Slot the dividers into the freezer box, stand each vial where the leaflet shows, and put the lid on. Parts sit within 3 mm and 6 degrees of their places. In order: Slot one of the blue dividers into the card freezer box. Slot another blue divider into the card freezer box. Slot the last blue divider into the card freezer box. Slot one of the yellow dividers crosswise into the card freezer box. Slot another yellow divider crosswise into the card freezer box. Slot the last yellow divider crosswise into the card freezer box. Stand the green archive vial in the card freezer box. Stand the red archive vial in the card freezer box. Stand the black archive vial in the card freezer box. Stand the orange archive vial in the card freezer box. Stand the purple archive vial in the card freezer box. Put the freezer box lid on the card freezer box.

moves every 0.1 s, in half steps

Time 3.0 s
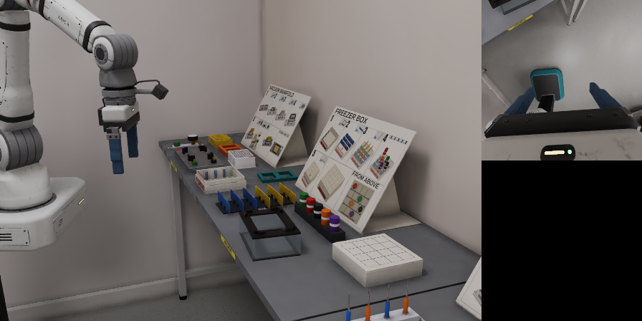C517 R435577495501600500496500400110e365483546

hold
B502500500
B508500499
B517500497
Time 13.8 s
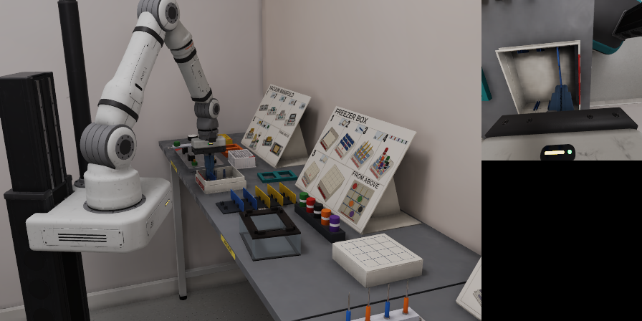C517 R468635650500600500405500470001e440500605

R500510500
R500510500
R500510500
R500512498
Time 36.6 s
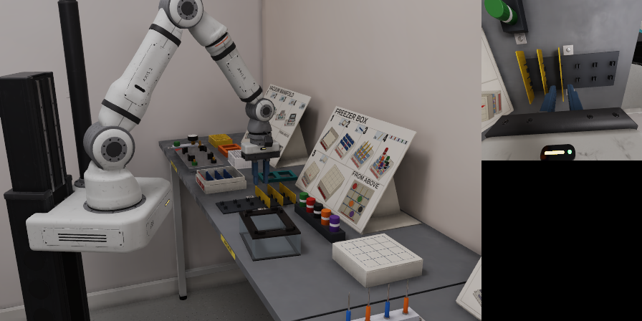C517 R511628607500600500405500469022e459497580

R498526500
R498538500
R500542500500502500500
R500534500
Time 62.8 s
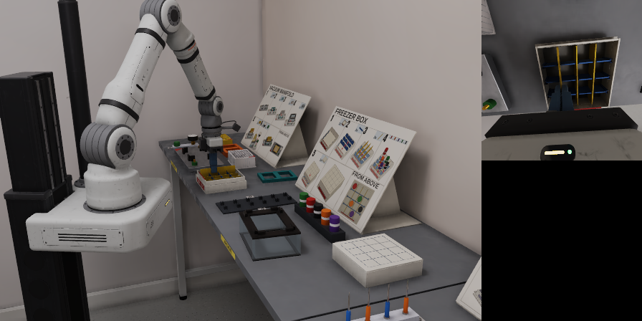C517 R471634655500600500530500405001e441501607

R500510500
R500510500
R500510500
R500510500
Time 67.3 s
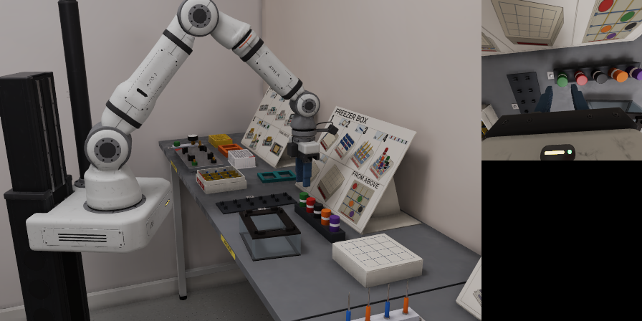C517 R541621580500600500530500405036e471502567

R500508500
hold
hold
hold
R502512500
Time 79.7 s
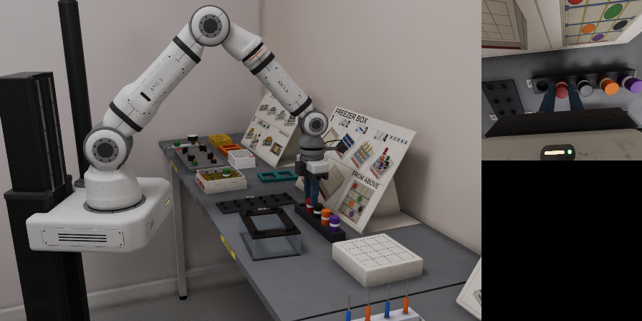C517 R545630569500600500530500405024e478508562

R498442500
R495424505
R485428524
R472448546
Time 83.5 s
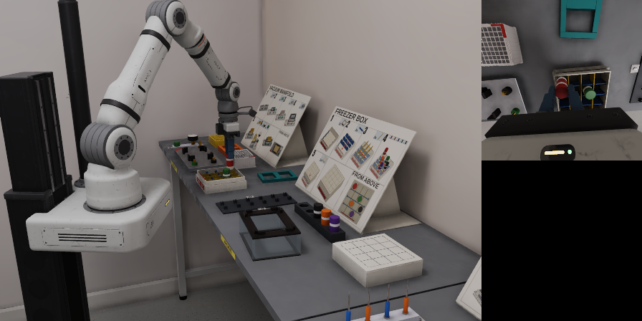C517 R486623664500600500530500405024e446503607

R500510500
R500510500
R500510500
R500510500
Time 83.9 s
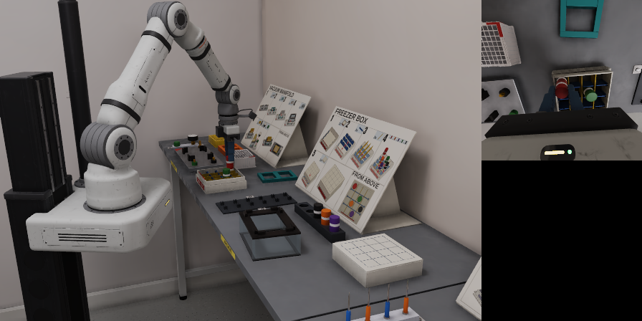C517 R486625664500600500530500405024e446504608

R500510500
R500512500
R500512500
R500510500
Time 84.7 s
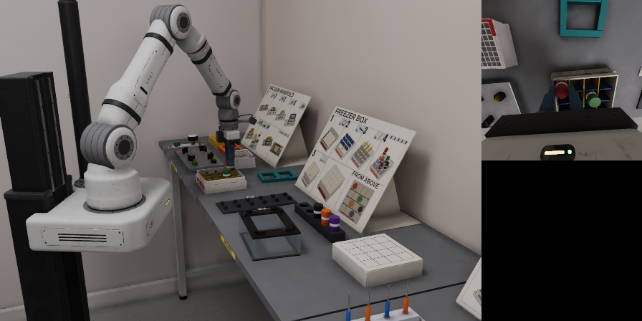C517 R486630664500600500530500405024e448506610

R500510498
R500508498
R500506500
R500500500
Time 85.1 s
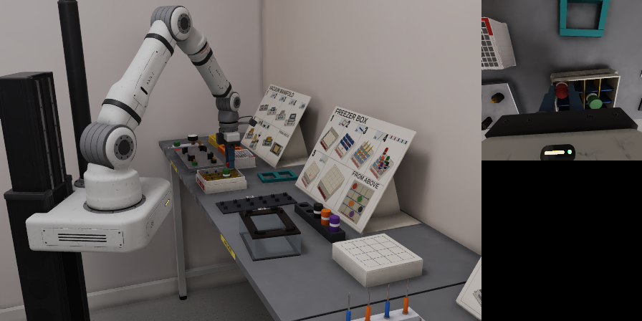C517 R486631664500600500530500405024e448507610

hold
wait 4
R500500500500500500510
R500500500500500500509
hold
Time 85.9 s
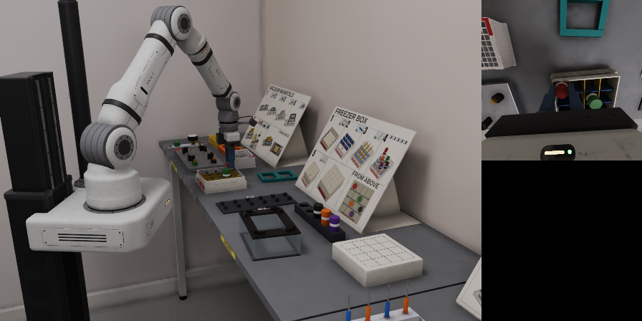C517 R486631664500600500530500405024e448507610

hold
R500496500
R500484500
R500470498
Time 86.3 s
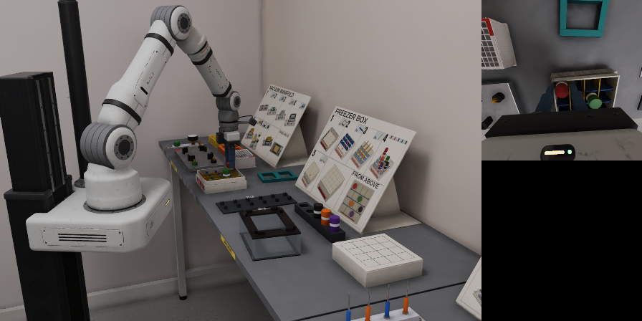C517 R486630664500600500530500405033e448506610

R506458487
R516454470500500500503
R533468443
R545484422
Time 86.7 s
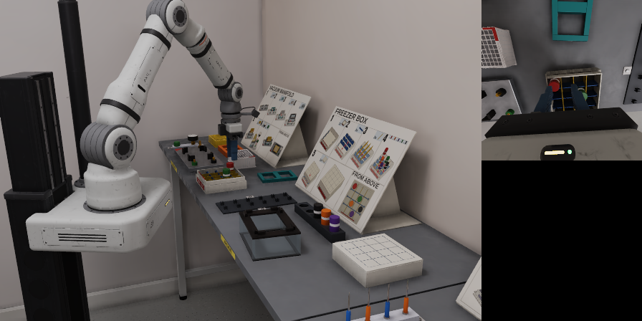C517 R488622660500600500530500405036e447501603

R553494411
R555496406
R556496404
R556496404
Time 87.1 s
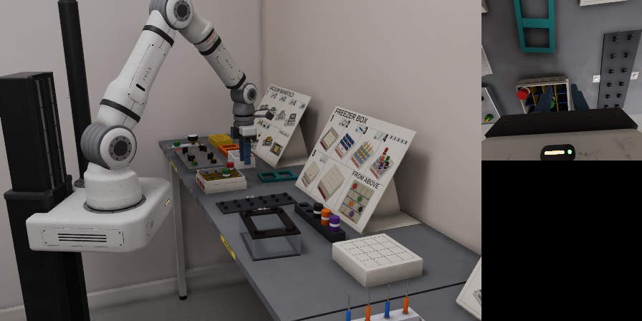C517 R501621639500600501530501405036e452498593

R557494406
R555494406
R554496404
R554496404
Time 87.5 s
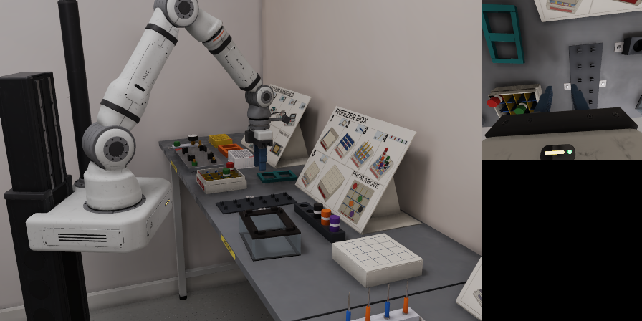C517 R513620619500600501530501405036e456497583

R557496406
R557494406
R557496406
R554496404
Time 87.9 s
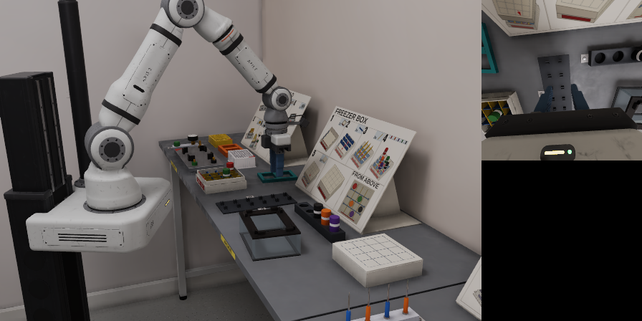C517 R525619599500600501530501405036e461497574

R554496404
R557494406
R557496406
R555496406
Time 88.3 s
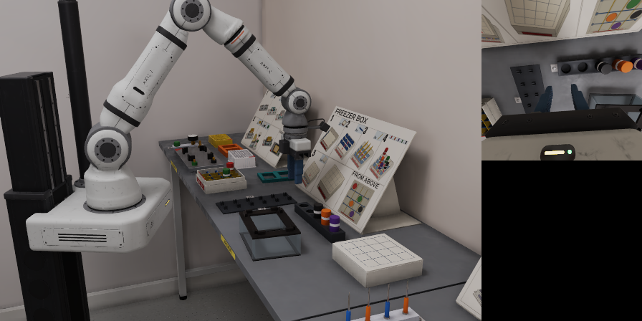C517 R535618581500600500530500405036e467499566

R555496406
R552496413
R540506430500500500500
R528516452
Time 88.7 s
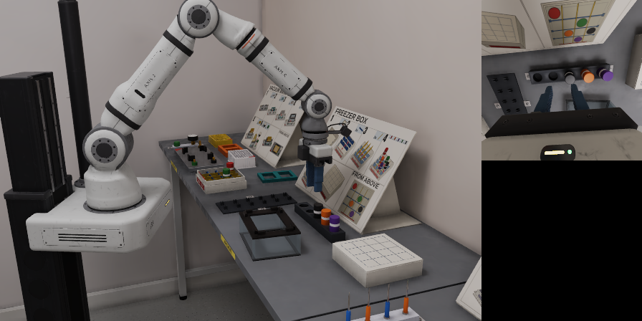C517 R547618561500600500530501405036e473503558

R515518476
R505514493
R500508500
hold
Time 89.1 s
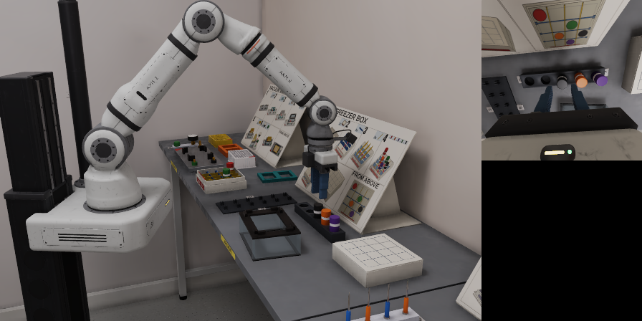C517 R549621558500600500530500405036e476505556

hold
hold
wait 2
R500512500
R500524498
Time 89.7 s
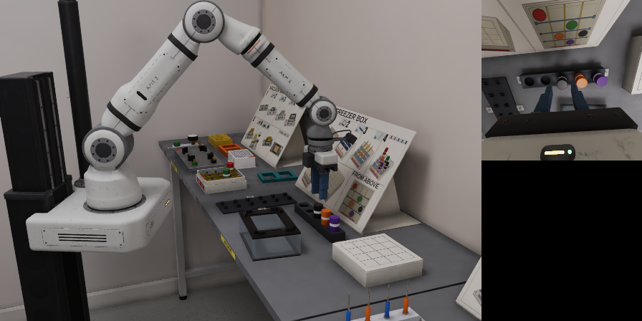C517 R549622558500600500530500405036e476506556

R498538498
R498544500
R498536500
R500520500
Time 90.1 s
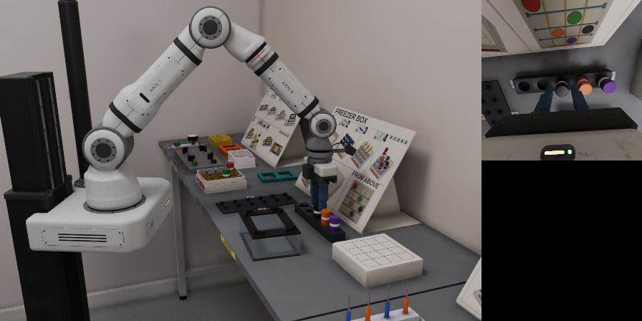C517 R549630558500600500530500405036e480509556

hold
hold
R500500500500500500484
hold
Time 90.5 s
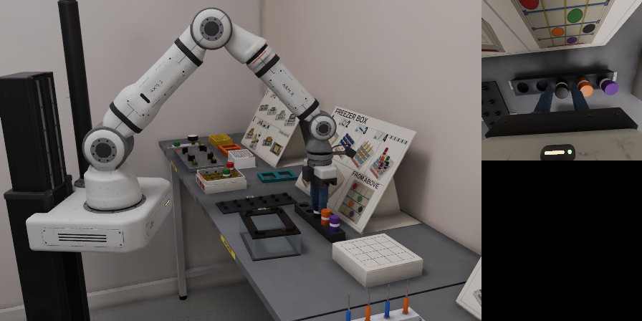C517 R549631558500600500530500405034e480510556

hold
hold
hold
R500498500500500500495
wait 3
R500484500
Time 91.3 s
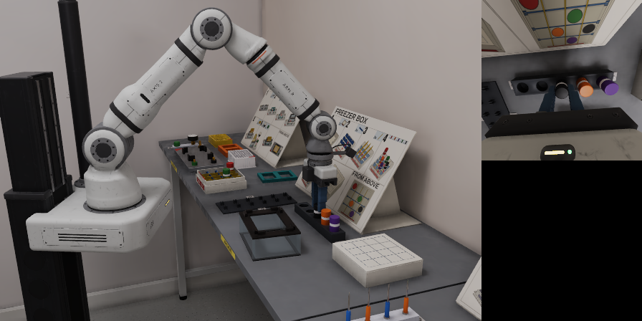C517 R549631558500600500530500405024e480510556

R500466500
R498440502
R493424507
R479428523
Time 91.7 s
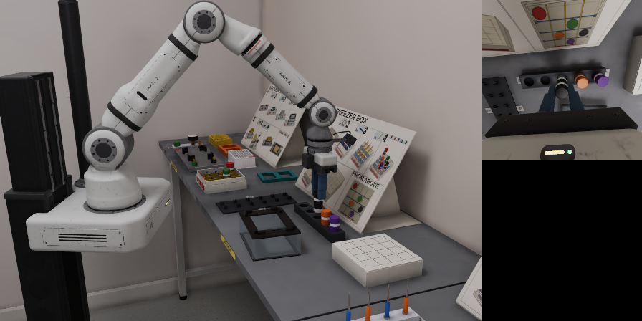C517 R549622558500600500530500405024e475505557

R459448543
R442474566
R431488577
R426494582
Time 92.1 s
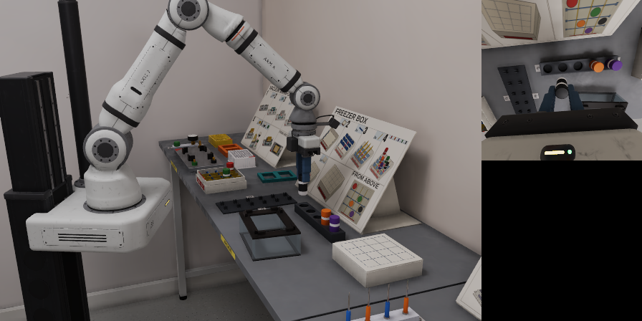C517 R538613571500600500530500405024e465497562

R424496582
R424498582
R424498582
R424498584
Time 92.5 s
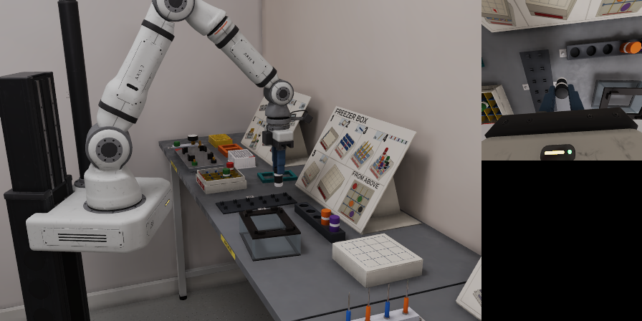C517 R522612588500600500530500405024e455492568

R424498584500500500500
R426500584
R426500582
R426500582
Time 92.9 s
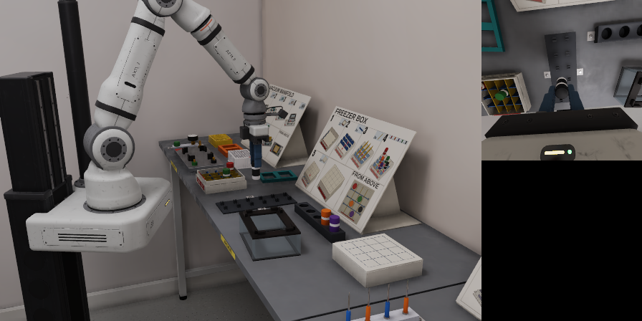C517 R506612605501600500530499405024e446489574

R424502582
R424504584
R426504584
R428506582
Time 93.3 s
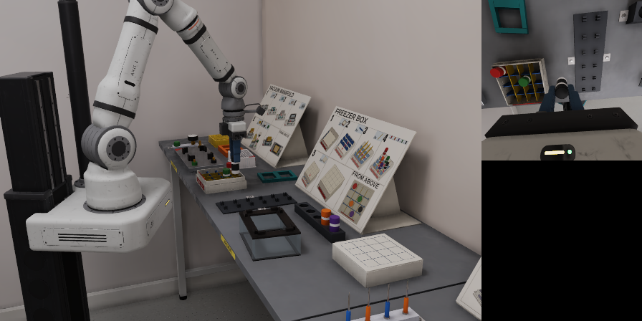C517 R490613623500600500530499405024e439489580

R433510577
R449524559
R467534538
R484532518
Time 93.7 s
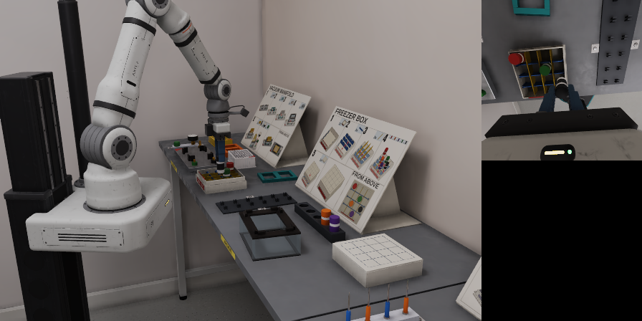C517 R478618635500600500530500405024e438490588

R497520506
R500510500
hold
hold
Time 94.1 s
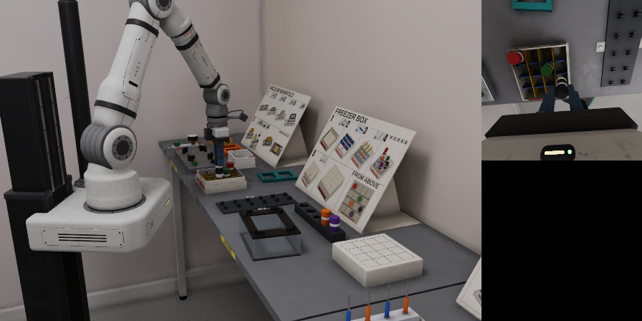C517 R478621636500600500530500405024e439491589

hold
R500502500
R500506498
R500510498
R502510498
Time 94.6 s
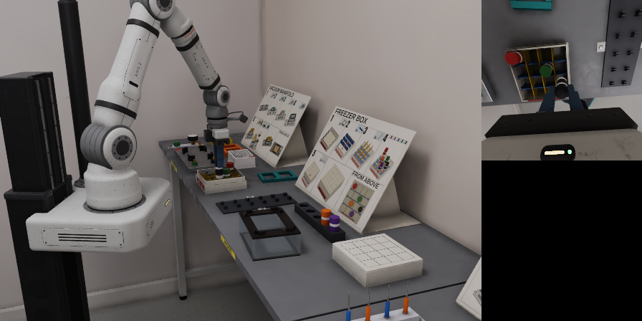C517 R478622636500600500530500405024e439492590

R500510500
R500510500
R500512500
R500512500
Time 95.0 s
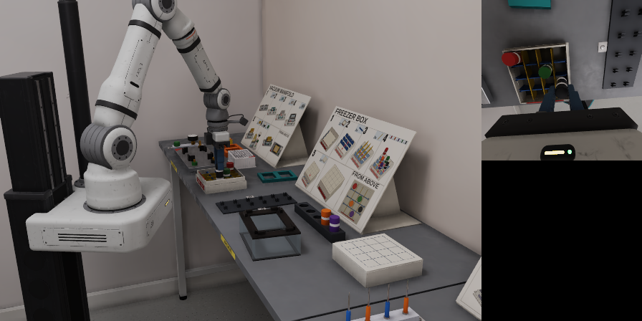C517 R478624636500600500530500405024e440493591

R500510500
R500510500
R500510498
R500510498
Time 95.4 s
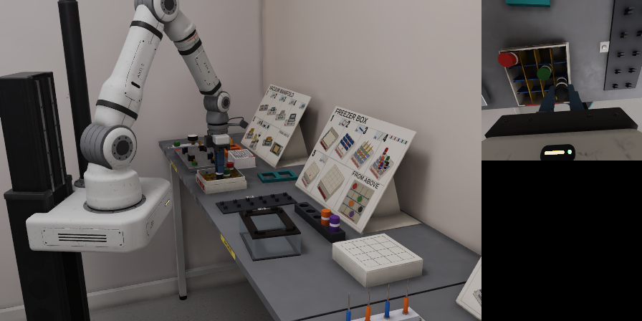C517 R478627636500600500530500405024e442494593

R500510500
R500512500
R500512500
R500510500
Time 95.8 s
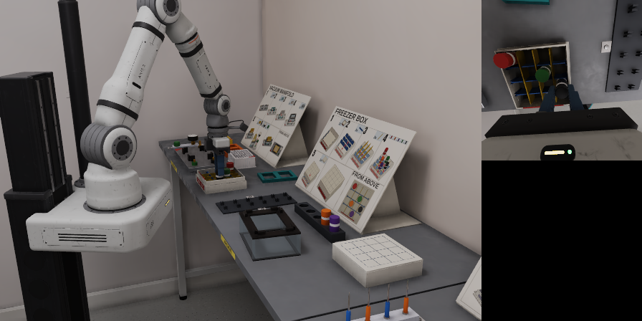C517 R478629636500600500530500405024e443495594

R500510500
R500510500
R500510500
R500508500
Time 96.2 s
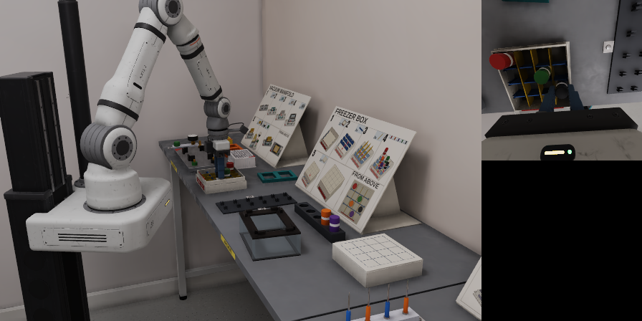C517 R478631636500600500530500405024e444496595

hold
hold
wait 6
R500500500500500500510
R500500500500500500509
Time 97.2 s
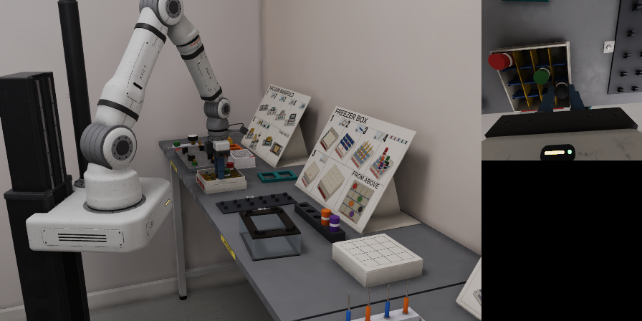C517 R478632636500600500530500405031e444496596

hold
hold
R500494500
R500480500
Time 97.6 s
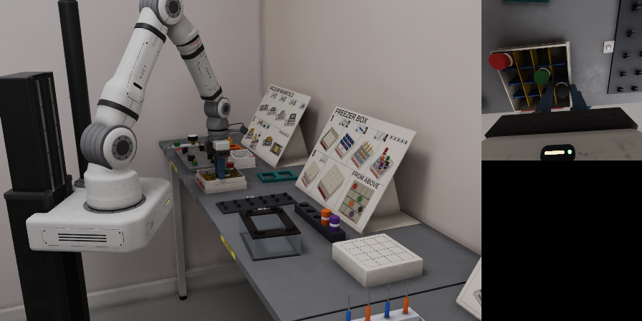C517 R478631636500600500530500405033e444496595

R503464496
R512454484
R528456466500500500503
R549472441
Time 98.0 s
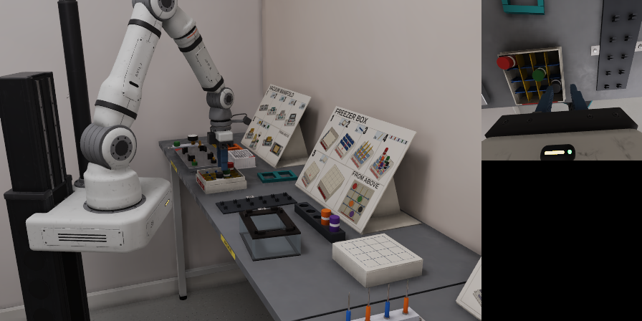C517 R482622631500600500530500405033e441492589

R565488423
R572496414
R572496412
R572496412
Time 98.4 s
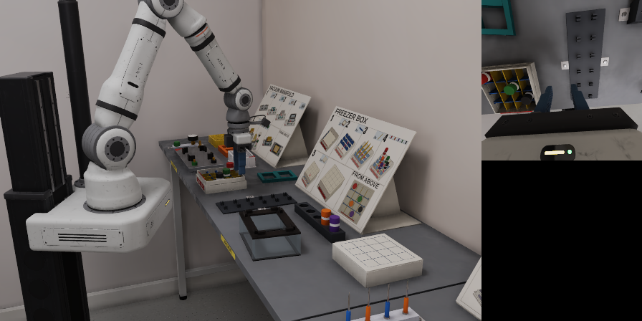C517 R497621613500600501530501405036e446491581

R574496412
R574496412
R574496414
R574494414
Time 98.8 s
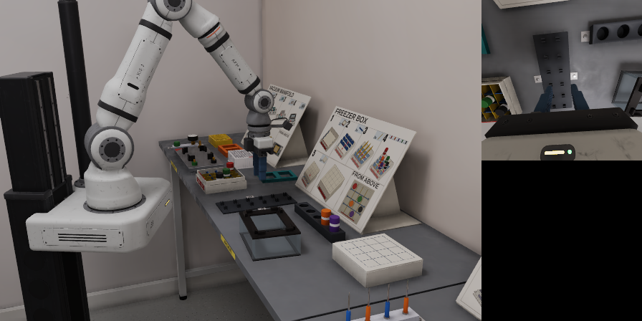C517 R512620595500600501530501405036e453492573

R574496412
R574496412
R572496412
R574496412
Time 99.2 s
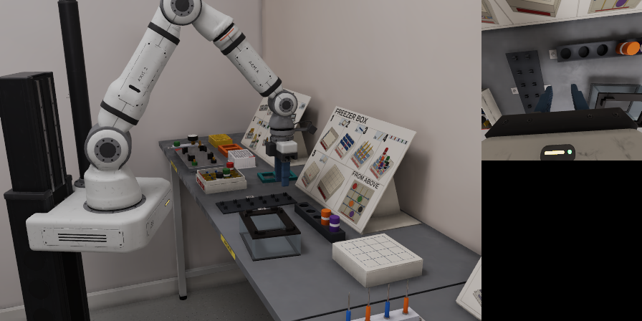C517 R527619577500600500530500405036e461495565

R574496412
R574496412
R572496414
R572496416
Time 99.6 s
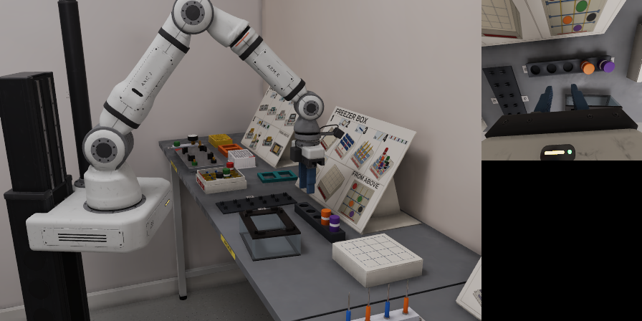C517 R543618558500600500530500405036e469500557

R565500423500500500500
R551508439
R533516460
R516516482
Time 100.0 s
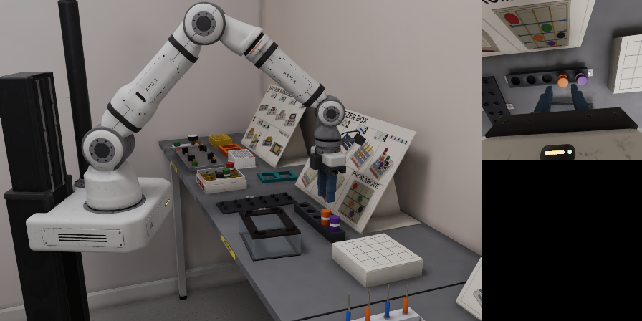C517 R552620548499600501530501405036e477506551

R503512496
R500506500
hold
hold
hold
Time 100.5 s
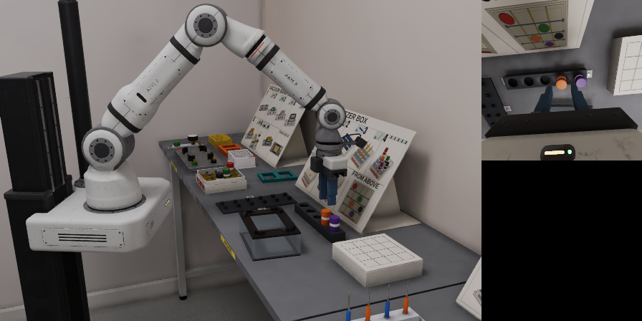C517 R553621547500600500530500405036e478507551

R498512502
R498526500
R498540500
R498542500
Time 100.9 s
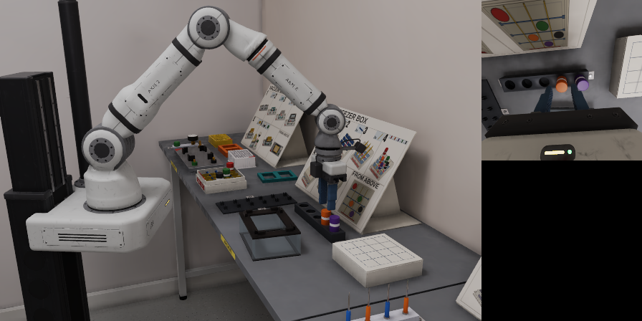C517 R553626547500600500530500405036e480509551

R498534500
R500518500
R500508500
hold
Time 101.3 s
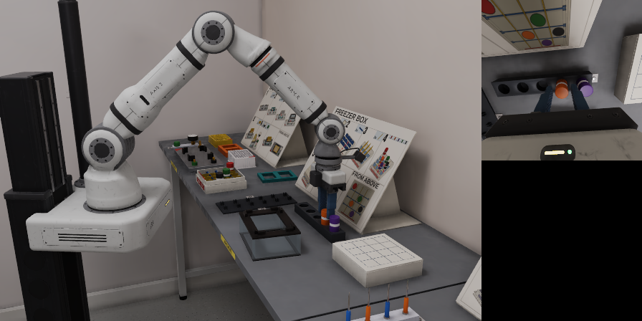C517 R552631547500600500530500405036e482512551

hold
R500498500500500500484
hold
hold
hold
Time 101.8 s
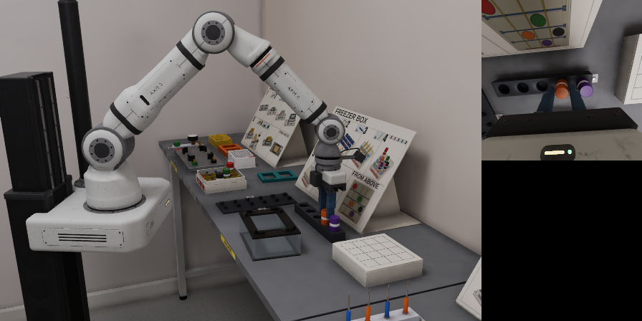C517 R553631547500600500530500405025e482512551

hold
hold
R498500500500500500495
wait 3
R500484500
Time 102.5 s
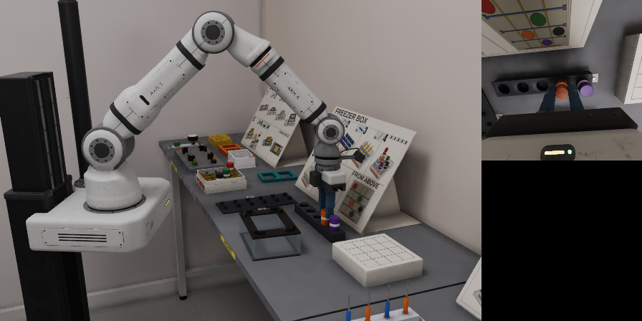C517 R552631547500600500530500405024e482512551

R500466500
R500438502
R495422507
R479428527
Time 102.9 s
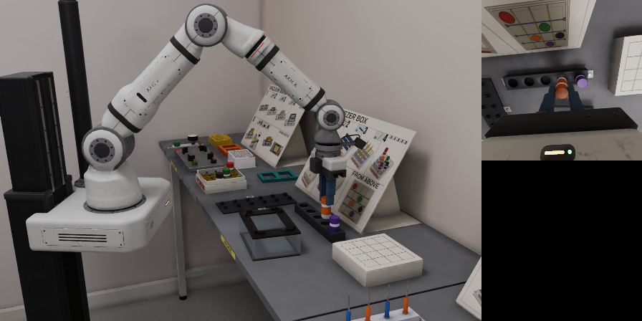C517 R552622547500600500530500405024e477506551

R462450549
R446474571
R436490585
R431496589
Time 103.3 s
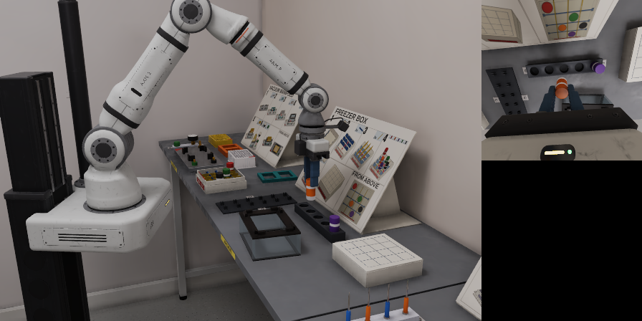C517 R542613561500600500530500405024e467499558

R431496589
R431496589
R431498591
R431498591
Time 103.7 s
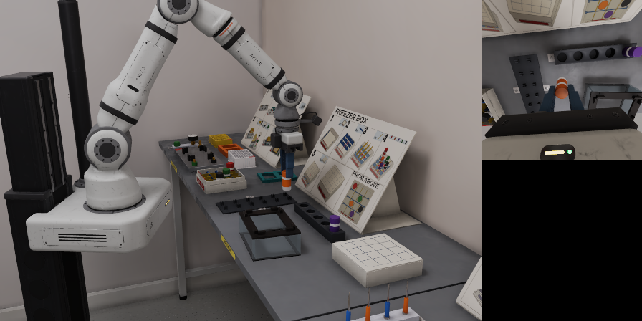C517 R527613580500600500530500405024e458493565

R431498591500500500500
R431498589
R431500589
R433500591
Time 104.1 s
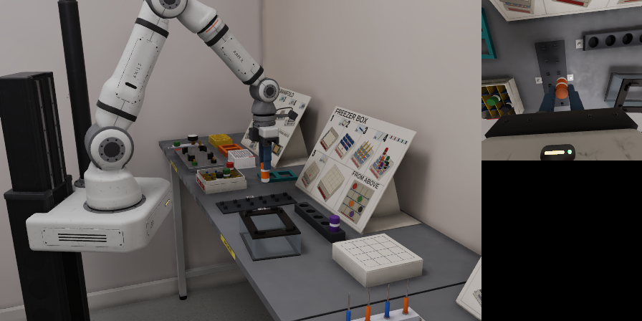C517 R514612597500600499530499405024e450490572

R433500591
R433500591
R433500591
R433502591
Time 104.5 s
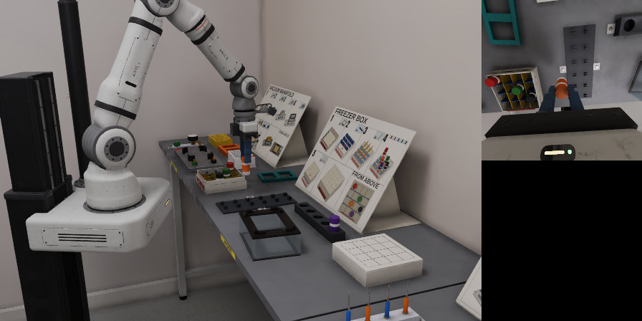C517 R498612618500600500530499405024e443490579

R433504591
R433504591
R433504591
R433504589
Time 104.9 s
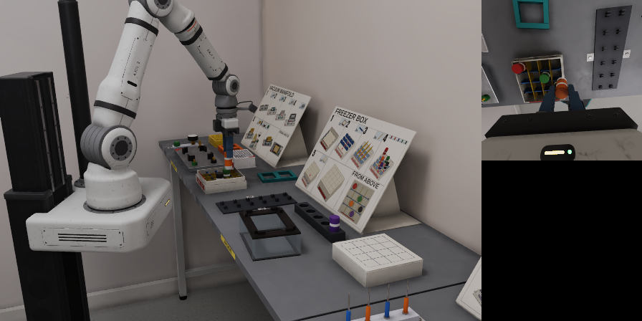C517 R484613637500600500530500405024e439490587

R438508584
R452522565
R471536544
R486534520
